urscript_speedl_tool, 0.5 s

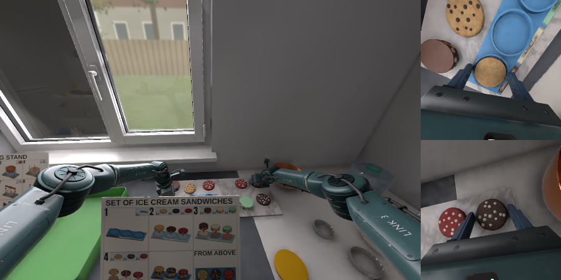R 272 593 603, -4 81 59, 100 1 6, 73. L -180 582 468, 16 98 6, 32 1 -95, 80. Base. Head -4 28. Camera 620, 0 47 88, 100 0 0

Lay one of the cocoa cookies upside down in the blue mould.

speedl(in_tool([0.000, 0.000, 0.000, 0.00, 0.00, 0.00]), a=5) # right
rq_move(101) # right
speedl(in_tool([0.000, 0.000, 0.000, 0.00, 0.00, 0.00]), a=5) # left
rq_move(70) # left
set_base([0.000, 0.000, 0.000])
set_head([0.00, 0.00])
